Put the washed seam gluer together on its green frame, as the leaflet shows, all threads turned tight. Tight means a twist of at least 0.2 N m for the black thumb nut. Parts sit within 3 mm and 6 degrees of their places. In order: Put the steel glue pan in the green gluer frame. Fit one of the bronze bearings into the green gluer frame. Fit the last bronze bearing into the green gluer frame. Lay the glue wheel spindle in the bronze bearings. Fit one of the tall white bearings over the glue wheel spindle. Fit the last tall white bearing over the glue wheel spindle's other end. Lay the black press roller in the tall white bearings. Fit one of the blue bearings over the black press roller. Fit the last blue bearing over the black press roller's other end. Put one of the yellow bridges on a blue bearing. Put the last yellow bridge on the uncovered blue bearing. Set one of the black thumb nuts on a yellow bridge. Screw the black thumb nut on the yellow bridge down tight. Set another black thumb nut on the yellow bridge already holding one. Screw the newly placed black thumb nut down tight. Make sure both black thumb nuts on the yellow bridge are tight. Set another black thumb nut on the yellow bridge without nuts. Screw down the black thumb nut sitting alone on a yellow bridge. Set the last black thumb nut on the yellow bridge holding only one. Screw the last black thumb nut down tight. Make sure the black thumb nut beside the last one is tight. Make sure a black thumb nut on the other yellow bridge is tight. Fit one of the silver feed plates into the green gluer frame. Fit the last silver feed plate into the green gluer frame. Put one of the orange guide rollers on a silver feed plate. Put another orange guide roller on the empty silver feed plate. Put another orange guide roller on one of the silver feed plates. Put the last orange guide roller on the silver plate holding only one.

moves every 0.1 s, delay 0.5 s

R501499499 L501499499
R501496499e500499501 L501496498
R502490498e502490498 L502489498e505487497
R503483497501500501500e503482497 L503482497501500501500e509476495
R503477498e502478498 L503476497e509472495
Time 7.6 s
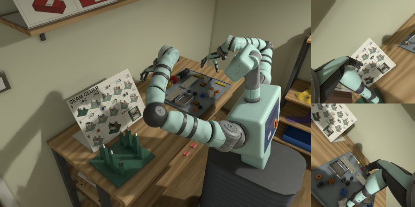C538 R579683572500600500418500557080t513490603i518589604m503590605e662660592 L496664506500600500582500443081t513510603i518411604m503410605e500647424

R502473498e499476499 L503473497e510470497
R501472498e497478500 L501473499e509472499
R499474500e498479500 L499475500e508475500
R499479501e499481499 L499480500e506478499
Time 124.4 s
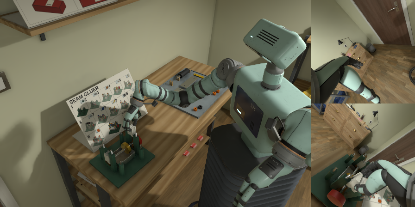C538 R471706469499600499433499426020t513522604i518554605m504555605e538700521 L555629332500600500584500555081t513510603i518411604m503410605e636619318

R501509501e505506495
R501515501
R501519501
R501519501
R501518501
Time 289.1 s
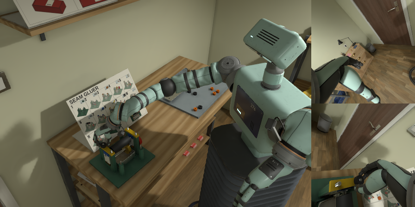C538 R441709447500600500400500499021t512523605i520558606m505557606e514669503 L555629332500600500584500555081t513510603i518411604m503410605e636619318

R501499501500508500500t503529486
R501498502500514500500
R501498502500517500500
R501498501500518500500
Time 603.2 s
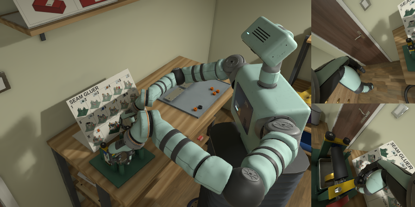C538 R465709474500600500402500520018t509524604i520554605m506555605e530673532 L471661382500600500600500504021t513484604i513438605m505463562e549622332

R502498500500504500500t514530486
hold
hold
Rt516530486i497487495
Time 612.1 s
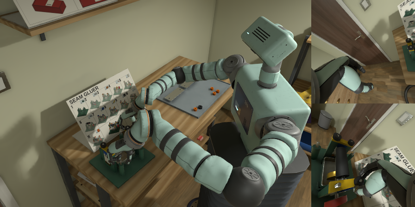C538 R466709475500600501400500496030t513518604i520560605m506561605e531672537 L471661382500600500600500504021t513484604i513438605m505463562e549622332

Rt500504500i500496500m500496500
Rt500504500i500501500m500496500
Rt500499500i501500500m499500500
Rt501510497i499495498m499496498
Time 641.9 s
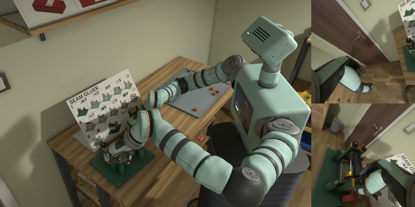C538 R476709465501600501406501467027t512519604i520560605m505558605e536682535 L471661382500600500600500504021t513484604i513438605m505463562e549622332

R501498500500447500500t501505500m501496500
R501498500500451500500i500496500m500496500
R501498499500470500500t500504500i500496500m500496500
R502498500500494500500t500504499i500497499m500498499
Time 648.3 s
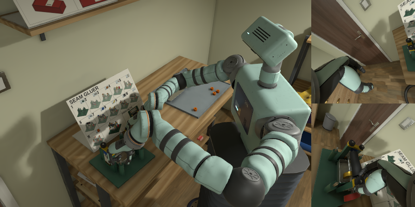C538 R476709465501600501401501487025t512520605i520558605m505557605e532679531 L471661382500600500600500504021t513484604i513438605m505463562e549622332

R500498500499447500500t501505500i500498500m501498500
R501498500499447500500t501507500i500495500m500496500
R501498500499450500500
R502498499500470500500t500504500i500496500m500496500
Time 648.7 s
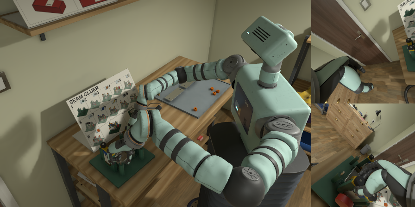C538 R476709465500600501451501413030t512517605i520560605m505560605e534673540 L471661382500600500600500504021t513484604i513438605m505463562e549622332

R502498500501494500500t500509497i499497499m500497499
R502498501501522500500t501520493i499493497m500494497
R502498501500544500500t501519494i499494498
R502498501500552501500t503517494
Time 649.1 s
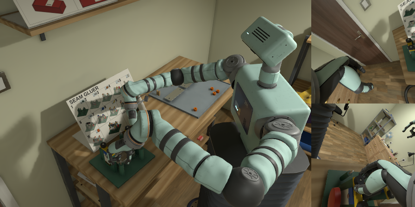C538 R475709465500600499528499404022t513522605i520557605m505557605e526670527 L471661382500600500600500504021t513484604i513438605m505463562e549622332

R502498500500553501500t504520493i499491498m500493498e516506525
R501498499499553500500t505522492i498489497m499491497
R501498498499553500500t505523491i498488496m499490496
R501498498500553500500e500505496
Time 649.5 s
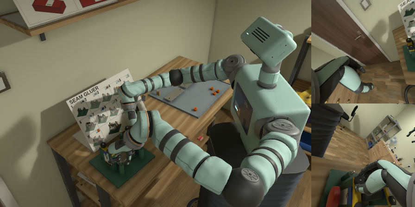C538 R475709465500600501512501401018t511524604i520556605m505555604e527670529 L470661382500600500600500504021t513484604i513438605m505463562e549622332

R501498499500554500500t505521492i499490497m500493497
R501498498500554501500t505520493i499491498m501494498
R500498498500554501500t504519493
R500498499500554500500t504518494i498492498m500495498
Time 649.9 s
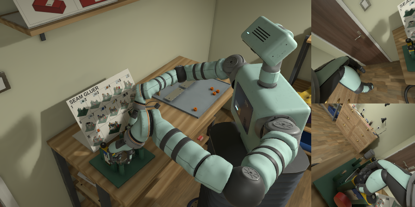C538 R476709465501600501437501423018t511525604i520556605m505554604e534673541 L471661382500600500600500504021t513484604i513438605m505463562e549622332

R500498498501550501500t504516494m500496498
R499497498501531501500t504515495i499493498
R499497499t504514496i499494498m500497499
Rt505517494i499493498m500495498
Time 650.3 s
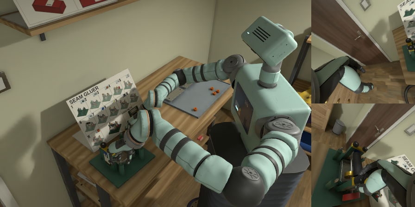C538 R476709465501600500400501504018t512524604i520556605m505554604e531676532 L471661382500600500600500504021t513484604i513438605m505463562e549622332

Rt506520494i499493498m500494498
R501499501500500500500t506522492i499490497m500492497
hold
R500498500
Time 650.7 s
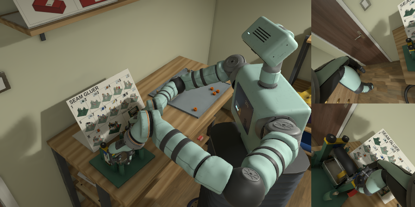C538 R476709465500600500413500549019t511524604i520555605m505555604e528678521 L471661382500600500600500504021t513484604i513438605m505463562e549622332

hold
Rt504518494i499491498m500493498
Rt501508498i499496499m500497499
R499497500501498500500t500499500i500501500m500501500
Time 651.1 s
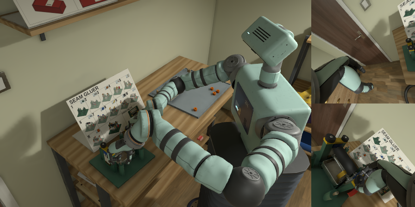C538 R476709465500600499413501549018t512524604i520555605m505554604e528678521 L471661382500600500600500504021t513484604i513438605m505463562e549622332

R499498500501481500500t500499500
R500498500500460500500t501499500i500502500m500502500
R501498501499449501500t501499500i500503500m500502500
R501498502499447501500t500498500m500503500
R501497502500446500500
R501498501500446500500m500501500
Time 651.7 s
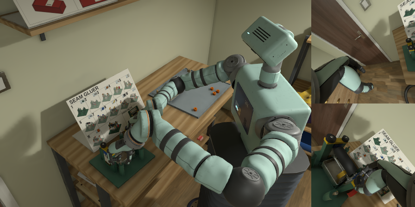C538 R476709465501600500408501538022t511521604i520556605m504556604e529678523 L471661382500600500600500504021t513484604i513438605m505463562e549622332

R500498500499447500500t500498500i500501500
R499498500499447500500m501501500
R499498501499447500500m501501501
R500498501499447500500t501502500i500499500m501500501
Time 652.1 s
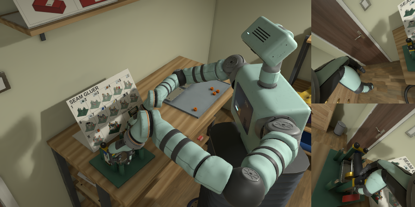C538 R476709465501600501408501461026t512520604i520559605m504559604e533674538 L471661382500600500600500504021t513484604i513438605m505463562e549622332

R501498500499446500500t501505500i500496500m500496500
R502498499499448500500m500495500
R502497499499466501500t500504500i500496500m500495500
R502498500500489501500t500504499i500499499m500499499
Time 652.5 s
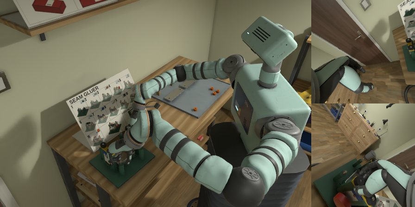C538 R476709465500600501465501406029t512518604i520560605m505559605e532671539 L471661382500600500600500504021t513484604i513438605m505463562e549622332

R502498501501516500500t501514496i499494499m500496498
R501498501501540500500t502523492i498490497m499492496
R502498501500551500500t503525491i498489497m499490496e518509532
R502498501499553500500t504525491i498487496m499489496
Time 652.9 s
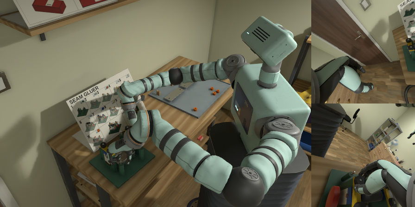C538 R475709465500600499534499406022t513522605i520557605m505555605e525668526 L470661382500600500600500504021t513484604i513438605m505463562e549622332

R501498500500553500500
R502498499500553500500t504522491e505501509
R502498498500553500500t504520493i498489497m501492497
R501498499500553500500t504517494i499491497m501493497
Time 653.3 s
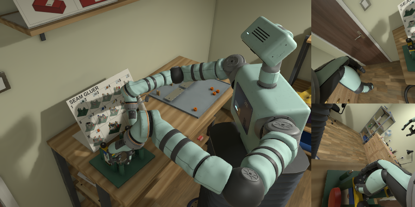C538 R476709465500600501486501401018t512524604i520556605m505554604e530670536 L471661382500600500600500504021t513484604i513438605m505463562e549622332

R501498499500553501500t505516495i499492498m501494498
R501498498500553501500t505514496i499493498m500495498
R501498498501554500500t505513497i499494499
R500498499501552500500t504511497i499495499m500496499
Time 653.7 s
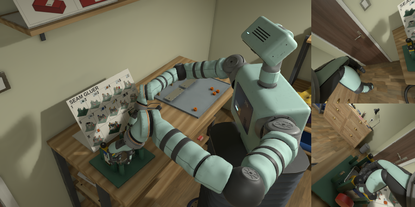C538 R476709465501600501418501442017t511524604i520555605m504554604e533671541 L471661382500600500600500504021t513484604i513438605m505463562e549622332

R500498499501534500500t501505499i499498500m500498500
R500498499502511500500t500501500i500501500m500501500
R500498500501484500500t501500500i500501500
R501499500501460500500t501499500i500502500m500502500
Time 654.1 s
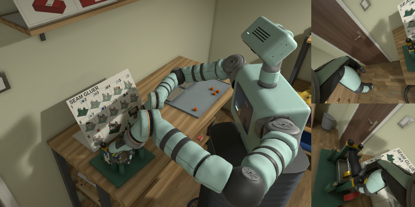C538 R476709465501600499402501520018t511523604i520555605m505554604e528673529 L471661382500600500600500504021t513484604i513438605m505463562e549622332

R501499501501449500500t501499500i500503500m500502500
R501498501500446500500t500497500i500505500m500504500
R501498502500446500500t500497499i500502499
R501498502500446500500i500501500m500502500
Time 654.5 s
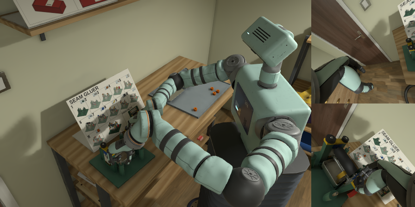C538 R476709465500600499408501538021t510522605i520556605m505556605e527674525 L471661382500600500600500504021t513484604i513438605m505463562e549622332

R500499501499446500500t501499500
R500499501499447500500i500501500m500501500
R500498501499447500500t502500500
R500498500499447500500t501502500i500499500m500499500
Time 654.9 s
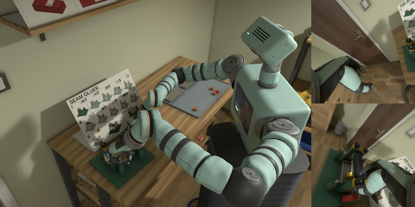C538 R476709465500600501408501461028t511519604i520560605m505559605e532672539 L471661382500600500600500504021t513484604i513438605m505463562e549622332

R501498499499447500500t501505500i500496500m500496500
R502498499500448500500
R501498500500465500500t500504500i500496500m500496500
R501498500t500502500i500499500m500499500
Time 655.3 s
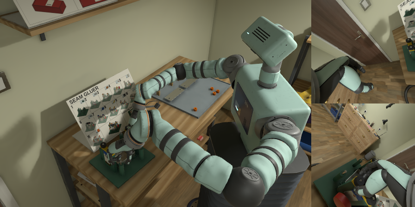C538 R476709465500600501466501406030t512518604i520560605m505560605e532669540 L471661382500600500600500504021t513484604i513438605m505463562e549622332

R502498501501516500500t501511497i499495499m500496498
R502499501501541501500t502520493i498491497m500492496
R502499501500551501500t503523492i498489497m500491497e519508534
R502498501499553500500t504524491i498488496m500491497
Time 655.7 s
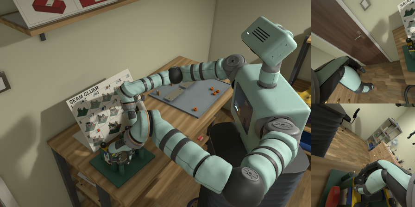C538 R475709465501600499534499406022t513522604i520557605m505556605e525667526 L470661382500600500600500504021t513484604i513438605m505463562e549622332

R502498500499553500500
R502498499500553500500t504522492e505499510
R502498499500553500500t505521492i499489496m499491496
R501498499500553500500t505519493i499490497m499492497
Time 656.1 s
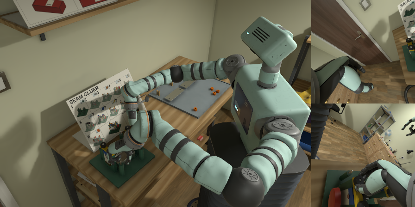C538 R475709465500600501486501401018t512524604i520556605m505554604e530669537 L471661382500600500600500504021t513484604i513438605m505463562e549622332

R501498499500554500500t505518494i499491498m499493497
R501498499500554501500t505517494
R500498498501553501500
R500498498501552500500t506516495i498492497m500494498
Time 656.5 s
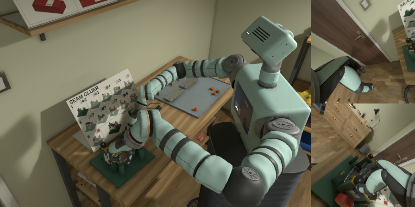C538 R476709465501600500418501442018t511524604i520555605m505554604e533668542 L471661382500600500600500504021t513484604i513438605m505463562e549622332

R500498499502535500500t507516495m501495498
R500498499502514501500t507515495i499493498
Rt508517495
Rt508518494i499492498m500493498
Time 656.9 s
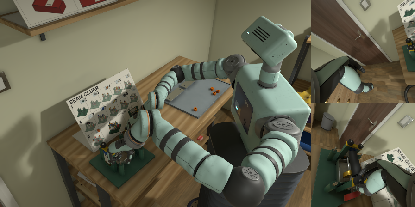C538 R476709465501600499402501520017t510524604i520555605m504554604e528670530 L471661382500600500600500504021t513484604i513438605m505463562e549622332

R501499500500500500500
hold
hold
Rt509518494m499493497
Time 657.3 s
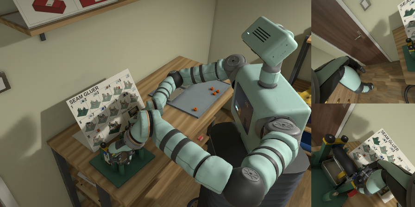C538 R476709465499600500413500550018t510524604i520555605m505554604e525670523 L471661382500600500600500504021t513484604i513438605m505463562e549622332

hold
R500498499t504509498i499496499m500497499
R499498499501499499500t499500500i500499500m501500500
R499498499501484499500t499499500i500501500m501501500
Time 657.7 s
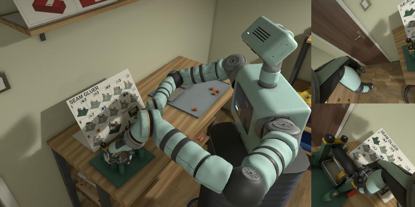C538 R476709465499600499413500550017t510524604i520555605m505554604e525670523 L471661382500600500600500504021t513484604i513438605m505463562e549622332

R500498499500463499500t500499500i500502500m501502500
R501498500500451500500t501499500i500503500m500502500
R501498501500447501500t500498500i500504500m500503500
R501498502500446501500t500498499i500502500
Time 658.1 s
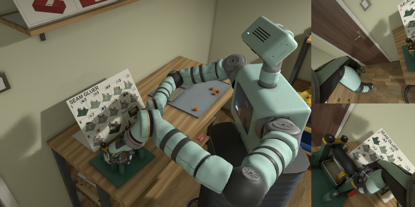C538 R476709465500600500413500549019t510523604i520555605m505554604e525670523 L471661382500600500600500504021t513484604i513438605m505463562e549622332

R501499501499446500500
R500499501499447500500t501499500m500501500
R500498501500447500500i500501500m500502500
R500498500500447500500t502499501
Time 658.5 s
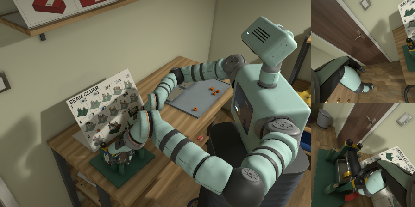C538 R476709465500600500401501484025t510520604i520559605m505557605e530670536 L471661382500600500600500504021t513484604i513438605m505463562e549622332

R500498500499447499500i500500501m500501501
R501498500499447499500t501504500i500496500m500496500
R501497500499447500500t501505500i500495500m500496500
R501498499499461501500i500494500m500495500
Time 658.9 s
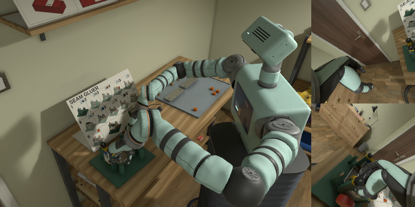C538 R476709465500600501444501417028t511519604i520559605m505559605e532667542 L471661382500600500600500504021t513484604i513438605m505463562e549622332

R502498499500483501500t500504500i500499500m500496500
R502498501501497500500t500499500m500496500
R502499501501501500500m500495500
R502499501501515500500t500506499i499495499m500498499
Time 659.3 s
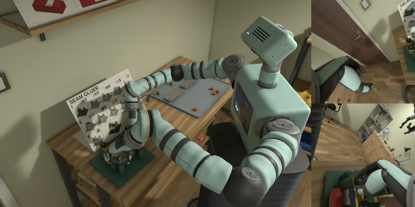C538 R475709465501600500511500401026t512520604i520558606m505558605e528667535 L471661382500600500600500504021t513484604i513438605m505463562e549622332

R501499501500537500500t501517496i499491498m500494497
R501499502500550500500t502522493i498489497m500492496
R502498502500553500500t504523492i498489496m499491496
R501498501499553501500t505525491i498487496m499489495e511497521
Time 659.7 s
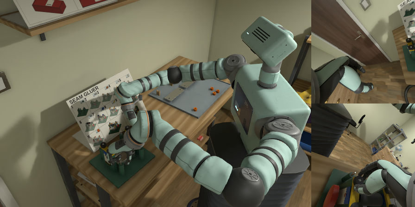C538 R476708465500600500535500406022t513520605i520556606m505554606e525666526 L471661382500600500600500504021t513484604i513438605m505463562e549622332

R501499500499553501500t506525490i498486495m499488494
R502498499499553500500
R502498499500553500500t508524491
R501498499500553500500
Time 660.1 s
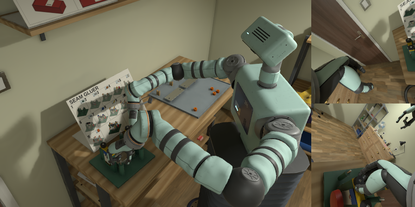C538 R476709465501600501479501402018t510523604i520554605m506554605e529667537 L471661382500600500600500504021t513484604i513438605m505463562e549622332

R501498499500554500500t510524491
R501498499500554501500
R501498499501553501500t511524490
R500498498501539500500
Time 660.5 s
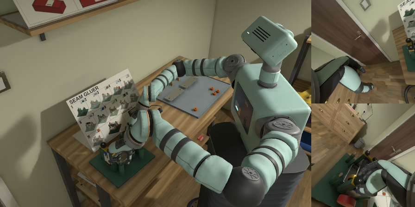C538 R476709465501600500415501447016t508525604i521554605m504553604e532665543 L471661382500600500600500504021t513484604i513438605m505463562e549622332

R500497498501518500500
Rt513525490i496487495m500489496
hold
R501498500t514525490i496486495
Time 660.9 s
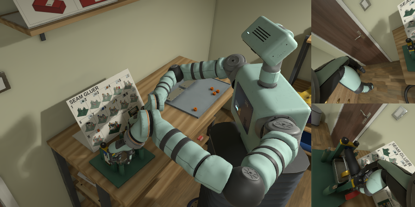C538 R476709465500600499406501535015t508525604i522553605m504552604e525667527 L471661382500600500600500504021t513484604i513438605m505463562e549622332

hold
hold
hold
Rt513525490
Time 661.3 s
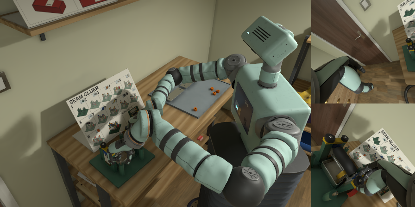C538 R476709465500600500413500549015t507525603i521553605m504552604e524667523 L471661382500600500600500504021t513484604i513438605m505463562e549622332

Rt508514496i499491498m501495498
Rt500502500i500499500m500499500
Rt499499500i500501500m500501500
Rt500499500i499502500m499502500
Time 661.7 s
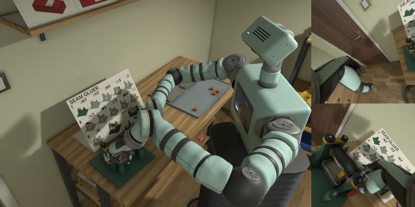C538 R476709465500600500413500549016t510524604i520554605m504552604e524667524 L471661382500600500600500504021t513484604i513438605m505463562e549622332

Rt501499500i499502500m500502500
Rt501498500i500503500m500503500
Rt503494500i500506500m501507500
Rt504494500i500504500m501508500
